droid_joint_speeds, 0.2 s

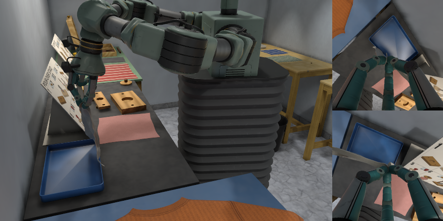R joints 105 -6 -93 71 -118 87 -43, 568 171 291, 35 21 -91, 16 -97 -17, 0, tips 0 -8 148, 9 5 148, -5 2 146. L joints 108 59 -94 104 -127 111 14, 521 355 291, 25 6 -97, 96 7 25, 1, tips 0 6 148, 8 -8 148, -8 -1 147. Torso joints 366. Base. Camera 307 1110 607, -3 -91 -42, -100 4 -1

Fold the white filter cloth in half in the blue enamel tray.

[0.01, -0.08, -0.01, -0.11, 0.01, 0.02, -0.03, 0.97, 0.000, 0.000, 0.000, 0.000, 0.000, 0.000, 0.000, 0.000, 0.000, -0.01, -0.07, 0.00, -0.04, 0.01, 0.02, 0.04, 0.97, 0.000, 0.000, 0.000, 0.000, 0.000, 0.000, 0.000, 0.000, 0.000, 0.000, 0.000, 0.000, 0.00]
